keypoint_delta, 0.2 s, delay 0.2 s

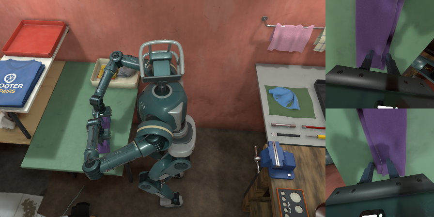R -380 1452 1031, 11 99 2, -99 11 -11, 36. L -367 1451 864, 11 99 1, 99 -11 10, 36. Base. Camera 2274, -1 79 61, 100 1 0

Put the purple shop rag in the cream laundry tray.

R510501501506498502506502502 L510501501506498501506501500
